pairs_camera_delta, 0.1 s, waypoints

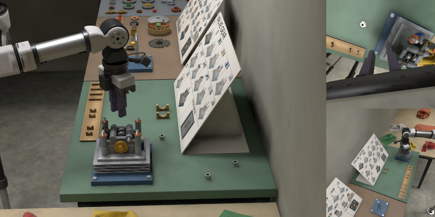R -123 3 1478, 1 86 50, 60 40 -70, 28. Base. Camera 890, -1 -86 -51

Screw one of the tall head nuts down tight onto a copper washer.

position x=+7 y=+22 z=+56 rotation rx=+0.4 ry=-11.2 rz=-6.8 | base forward=+0 left=+0 turn_left=+0.0
